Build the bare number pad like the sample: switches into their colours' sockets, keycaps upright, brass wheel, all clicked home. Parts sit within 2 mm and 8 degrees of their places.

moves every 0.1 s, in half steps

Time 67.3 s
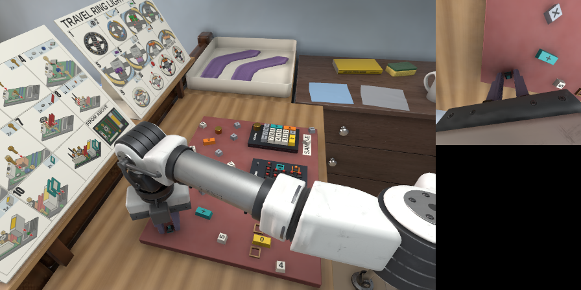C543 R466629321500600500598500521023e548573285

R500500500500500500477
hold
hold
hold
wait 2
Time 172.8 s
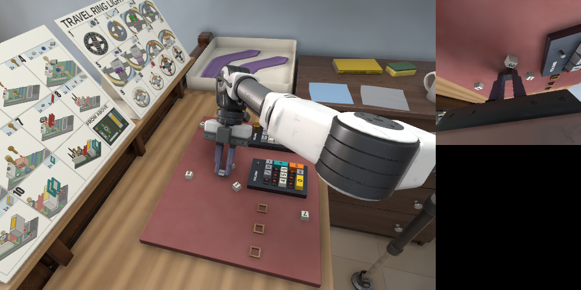C543 R494628359484586452595500468016e540562306

R500500500500500500500
hold
hold
hold
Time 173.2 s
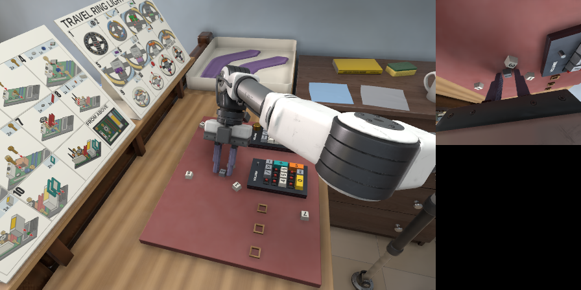C543 R494628359484587452595500468025e540562306

R500494500
R500482500
R500474500507500497500
R500474500519500493500
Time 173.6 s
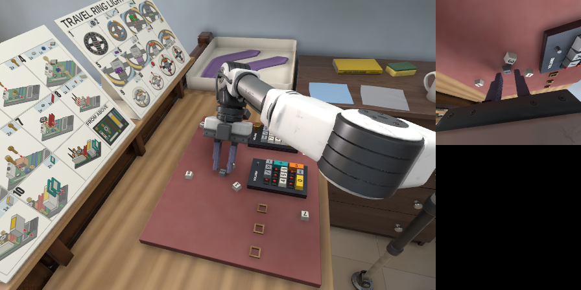C543 R495626359484587453595500468025e541560306

R500484500538500487500
R500492500557500480500
R500500500561500481500
R500506500550500483500
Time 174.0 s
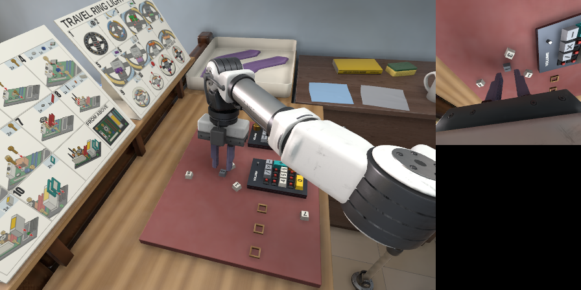C543 R494623359495599486595500468025e546567292

R499508502531500489500
hold
R500502500
R500500500500500500500
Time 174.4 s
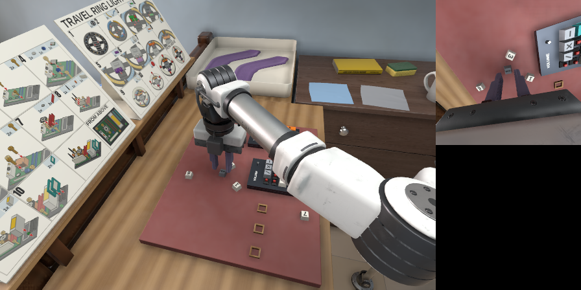C543 R494624359500600500595500468025e547572287

hold
R500500500500512500495
R502502501500532500500
R502500501500562500500
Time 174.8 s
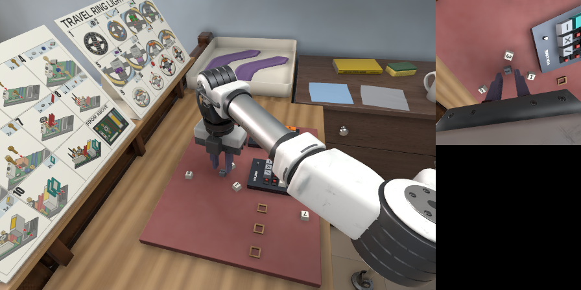C543 R494624360500600500589500454025e547572287

R500500500500588500500
R499500502498606499500
R499500504498612499500
R499500504499614497500
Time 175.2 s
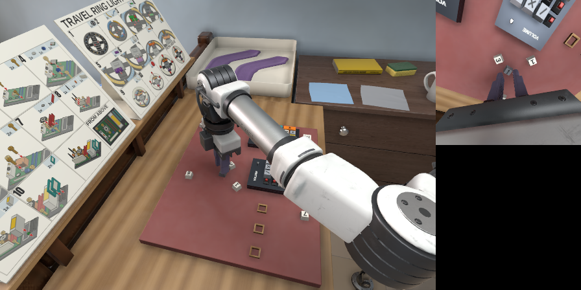C543 R494624360500600500544500410020e546575287

R501500503501612498500
R499500502500600500500
R500500500500580500500
R500500500500552500500
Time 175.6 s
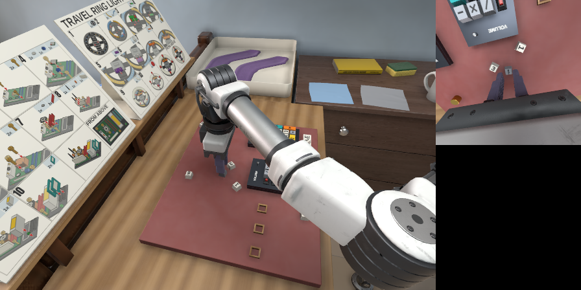C543 R494624360500600500471500404020e546578287

R500502500500524500500
hold
hold
hold
R503508499
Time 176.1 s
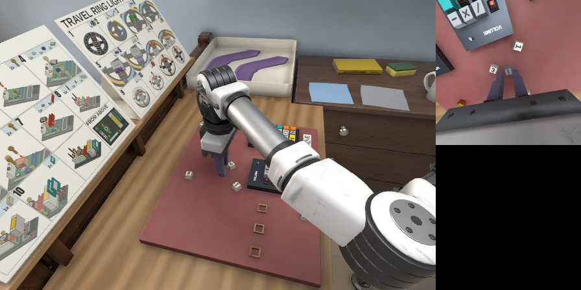C543 R494624360500600500465500406020e546578287

R504518498500498500500
R501526498
R500524500
R500514500
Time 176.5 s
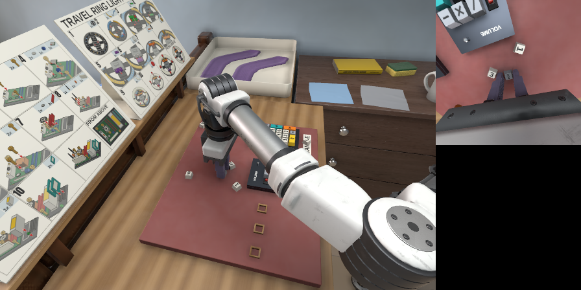C543 R495629360500600500466500406020e546580287

hold
hold
hold
R500500500500500500479
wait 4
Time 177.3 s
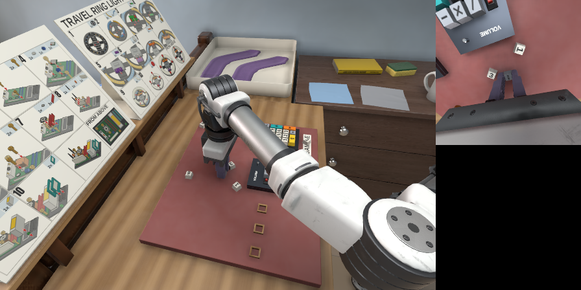C543 R495629360500600500466500406015e546580287

hold
R503490499500490500500
R509470497500476500500
R522452493500452500500
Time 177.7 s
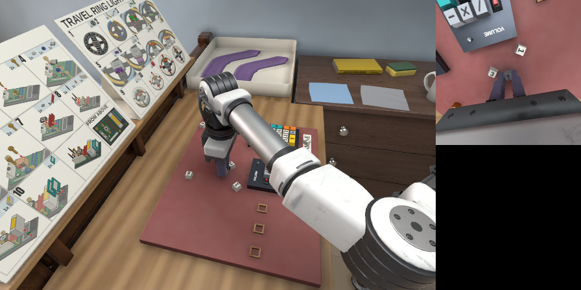C543 R496626360500600500474500404015e546579286

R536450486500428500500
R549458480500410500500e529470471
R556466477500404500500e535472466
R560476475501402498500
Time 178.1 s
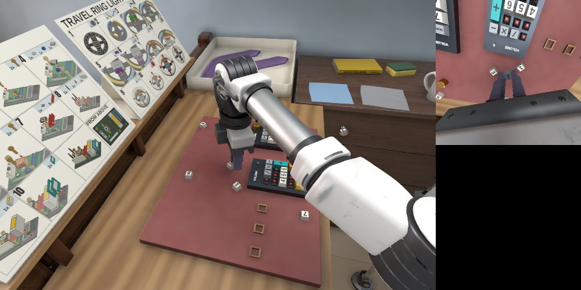C543 R503618357499600500522500403015e552572281

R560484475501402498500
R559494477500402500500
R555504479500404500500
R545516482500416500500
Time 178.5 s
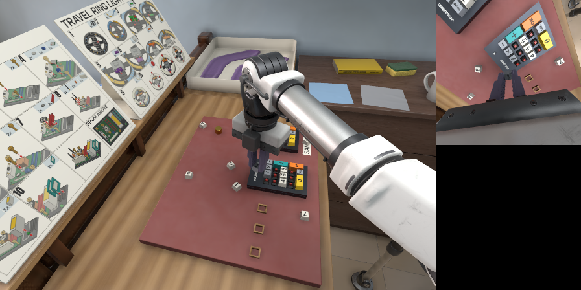C543 R517615351499600500584501446015e561566274

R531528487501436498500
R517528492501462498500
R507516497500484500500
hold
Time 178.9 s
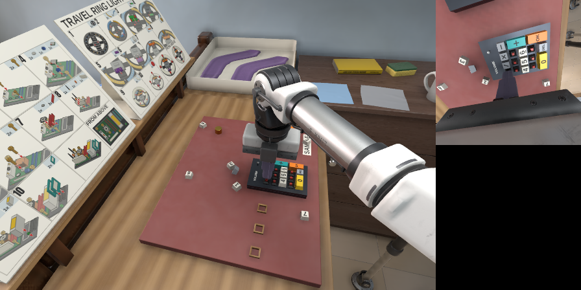C543 R521620349500600500597500475000e564566271

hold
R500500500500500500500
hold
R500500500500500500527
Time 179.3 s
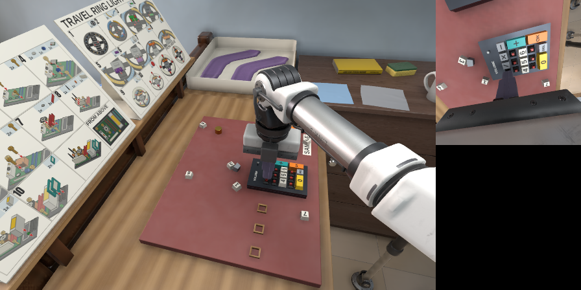C543 R521620349500600500597500475000e564566271

R499498502503498499500
R495494504506492499500
R485494512516472498500
R473496523530448498500
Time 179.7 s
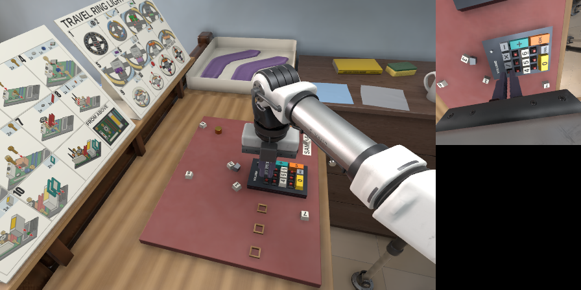C543 R520619351500600505599501483015e565566270

R464498532542428502500
R458500534549416506500
R457502536550412514500
R455506535549412521500
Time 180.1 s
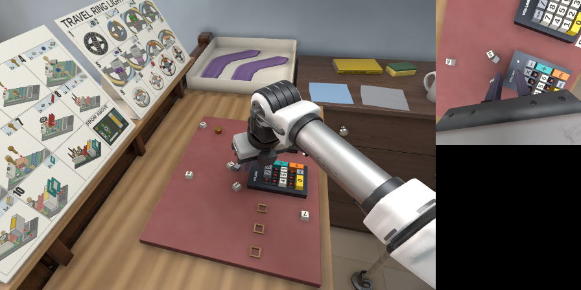C543 R512619357485593533592501539027e570574264

R458508534542418528500
R463510530533428529500e515510488
R477514523523450523500e501512498
R488518514513472513500
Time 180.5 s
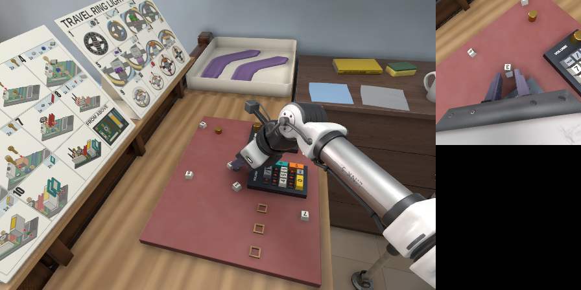C543 R504621363451579538562500578027e574576261

hold
R499504502
hold
hold
R497506501
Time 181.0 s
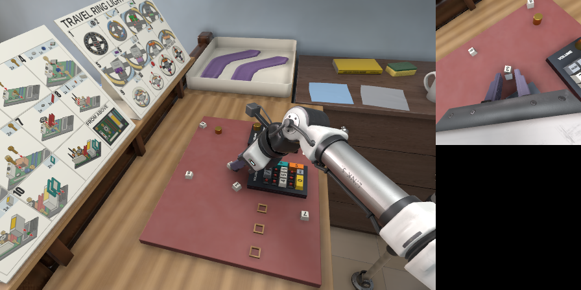C543 R503623364448577537558500581027e574577261

R493512503
R494518501
R497518501
R500516500
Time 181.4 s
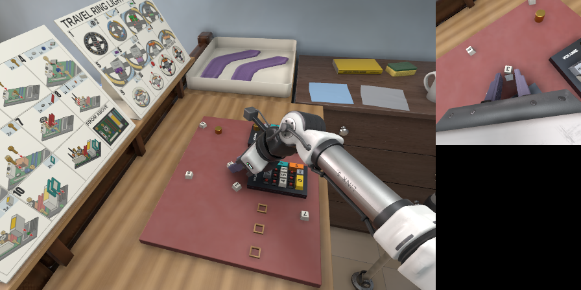C543 R502626364448577537558500581027e573579261

R502512501
hold
R500502500
hold
hold
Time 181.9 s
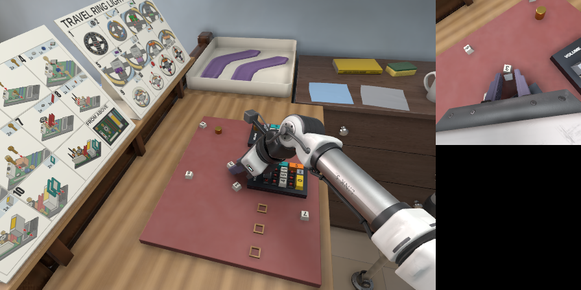C543 R502627364448577537558500581027e572580261

R500500500500500500473
hold
hold
hold
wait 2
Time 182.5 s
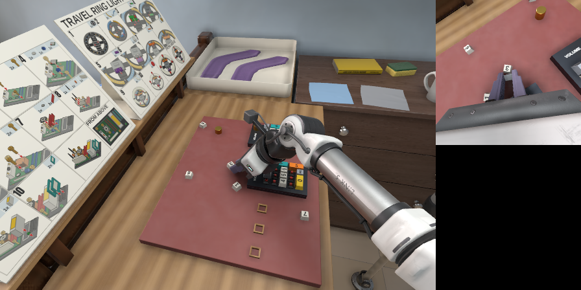C543 R503627364448577537558500581017e572580261

R500498500
R500492500
R500486500
R498486499498500496500
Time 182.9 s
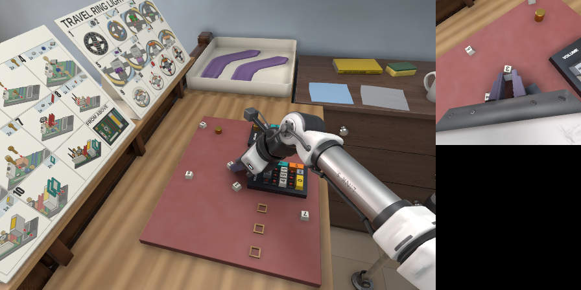C543 R503626364448577537558500581016e573579261

R495490497492500490500
R489494491478500471500
R482496483463500451500
R478496483452500435500
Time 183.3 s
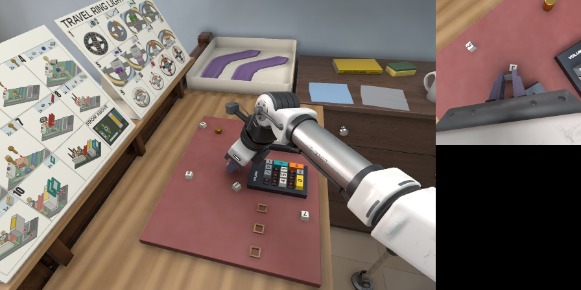C543 R500625362469593522559500581016e565569269

R476498482446498426500
R477498480442498421500
R477500480443500423500
R479504481447500428500
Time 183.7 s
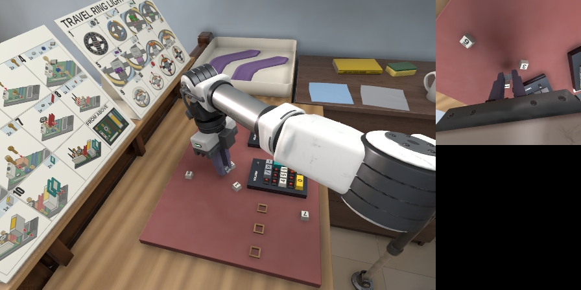C543 R496625359517598489559499581017e544562297

R482508483453500437500e435522644
R489510488467500459500e462514604
R494512491483500482500e482504555
R497514493493500496500e496498521
